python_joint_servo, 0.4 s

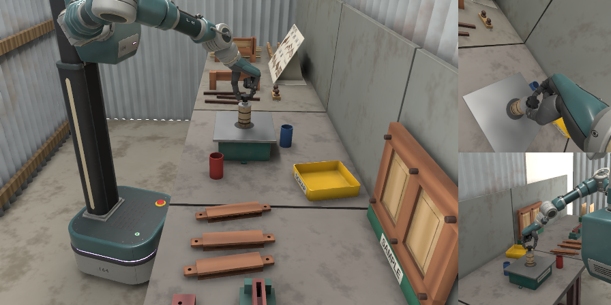R joints 117 38 -127 109 81 -32 35, 544 -35 192, 1 -1 -100, 74 67 0, 15, tips 16 26 124, 15 68 125, 7 44 64, -10 41 58, -21 41 52. Torso joints 578. Base. Camera 826 -1180 634, -24 84 -48, 96 29 1
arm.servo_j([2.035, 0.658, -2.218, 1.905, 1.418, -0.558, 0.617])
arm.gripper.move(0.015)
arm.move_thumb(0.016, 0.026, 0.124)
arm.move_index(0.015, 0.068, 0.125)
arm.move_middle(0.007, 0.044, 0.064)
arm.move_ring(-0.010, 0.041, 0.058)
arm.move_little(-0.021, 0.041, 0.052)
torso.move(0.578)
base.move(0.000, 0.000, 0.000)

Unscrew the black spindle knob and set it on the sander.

arm.servo_j([1.733, 0.743, -1.837, 1.711, 1.916, -0.789, -0.415])
arm.gripper.move(0.001)
arm.move_thumb(0.016, 0.039, 0.121)
arm.move_index(0.017, 0.053, 0.121)
arm.move_middle(0.007, 0.045, 0.063)
arm.move_ring(-0.010, 0.042, 0.056)
torso.move(0.577)
